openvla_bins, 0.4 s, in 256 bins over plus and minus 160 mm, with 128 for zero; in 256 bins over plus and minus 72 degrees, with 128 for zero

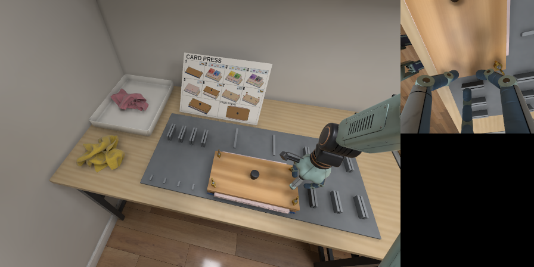R 347 172 656, 0 62 79, 82 -45 35, 39, tips 0 -27 146, 24 14 147, -24 14 146. Base. Camera 738, 0 -61 -79

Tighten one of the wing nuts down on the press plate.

132 116 138 128 72 58 70 128 128 128 128 128 128 128 128 128 128 128 128
